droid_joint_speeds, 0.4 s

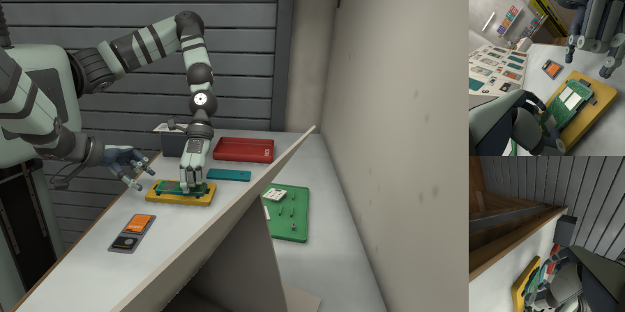R joints 119 5 48 141 -2 55 -118, 330 85 40, 74 21 -64, -28 96 0, 40, tips 12 3 104, 13 75 105, 5 36 63, -8 34 56. L joints 125 45 40 119 20 -13 -90, 432 124 20, 0 -1 -100, -29 96 -1, 24, tips 13 -14 90, 14 -65 92, 5 -36 55, -8 -34 50. Torso joints 670. Base. Camera 773 -390 376, -37 83 -41, 91 41 1

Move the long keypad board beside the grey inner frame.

[0.00, 0.00, 0.00, 0.00, 0.00, 0.00, -0.01, 0.51, 0.000, 0.000, 0.000, 0.000, 0.000, 0.000, 0.000, 0.000, 0.000, 0.000, 0.000, 0.000, 0.04, 0.02, 0.05, 0.01, 0.06, -0.02, 0.02, 0.81, 0.000, -0.005, 0.001, -0.001, 0.005, -0.001, 0.000, -0.003, -0.003, 0.000, 0.000, 0.000, 0.000, 0.000, 0.000, 0.000]
